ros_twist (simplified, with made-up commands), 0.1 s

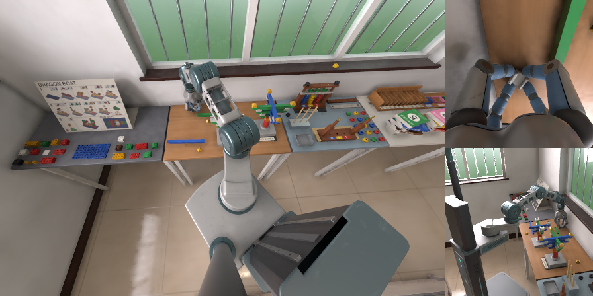R 708 -165 757, 4 -3 -100, -22 98 -4, 29, tips 0 -25 157, 23 0 156, 0 24 156, -24 0 156. Base. Head -36 61. Camera -8 124 1530, 39 -29 -88, -59 -80 0

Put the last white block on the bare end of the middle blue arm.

twist: {linear: {x: -0.004, y: 0.011, z: -0.010}, angular: {x: 0.00, y: 0.00, z: 0.00}}
gripper: {position: 0.027}
thumb: {thumb_x: 0.000, thumb_y: 0.000, thumb_z: 0.000}
index: {index_x: 0.000, index_y: 0.000, index_z: 0.000}
middle: {middle_x: 0.000, middle_y: 0.000, middle_z: 0.000}
ring: {ring_x: 0.000, ring_y: 0.000, ring_z: 0.000}
cmd_vel: {linear: {x: 0.000, y: 0.000}, angular: {z: 0.00}}
head: {pan: 0.00, tilt: 0.00}
